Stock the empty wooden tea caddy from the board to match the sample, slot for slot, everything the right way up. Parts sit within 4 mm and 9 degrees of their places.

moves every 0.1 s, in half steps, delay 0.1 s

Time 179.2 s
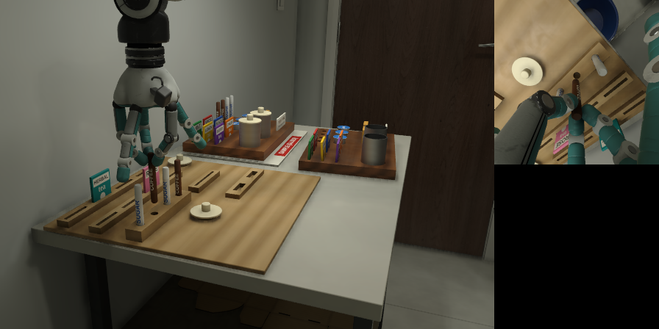C519 R467556434500600500413500549007t500489647i598469641m507510647r492510646l402468641e561452434

R538402549t500507496i498500501m496495496l496499497
R556438574i497501501m496494496r504496497l497499498
R569474591t500508496i496501502
R576494599500498500500r505495497
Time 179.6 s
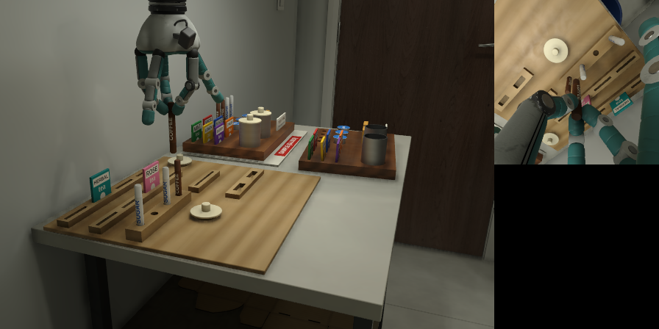C519 R478543449500600500413500549007t500489647i593470643m507510647r493510646l402468641e571438441

R578498599i497501502m495493496r504495497
R578498599l499500499
R576498599500498498500t500508495i498501501
R576498599
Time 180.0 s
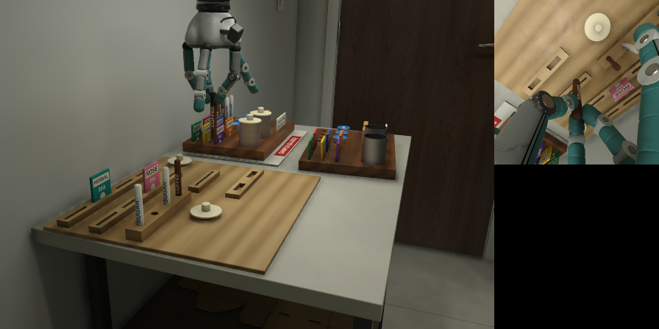C519 R494543470500600499412500548007t500489647i590471645m507510647r493510647l403469642e581430449

R576498601502498500500
R576498601502498500500
R576498599
R576498599500498500500
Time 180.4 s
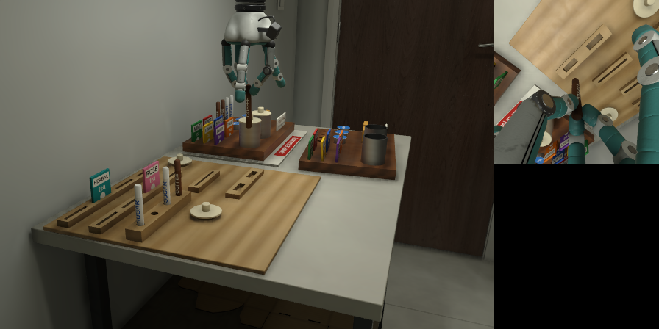C519 R511543492499600500411500546007t500489646i589471645m507510647r493510647l405469643e589425457

R576500599
R576504599502498498500
R576506599502498498500
R576510599500498500500
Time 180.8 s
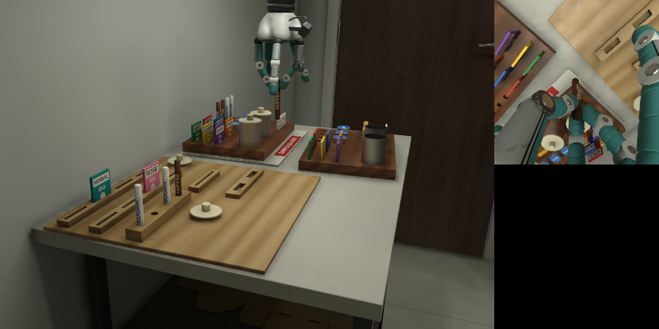C519 R527544514500600500411500545007t500489646i589471645m507510647r493510647l405469643e596424465

R576514599500498500500
R573520597
R571526595
R571538589502498500500
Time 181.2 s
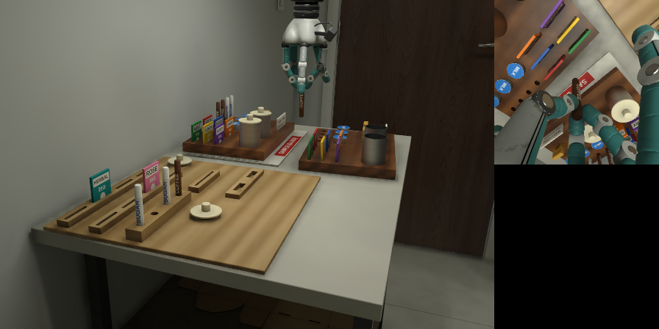C519 R543548536500600499410500544007t500489646i589471645m507510647r493510647l405469643e600427475

R564548583
R551558564
R533562542
R518552521
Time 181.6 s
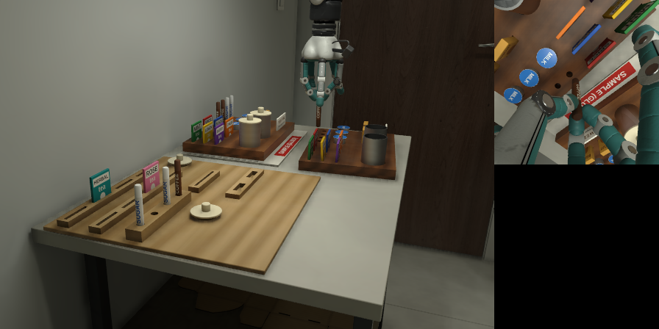C519 R554561550500600499410500543007t500489646i589471645m507510647r493510647l405469643e601434486

R507538508
R502518500
R502504498
hold
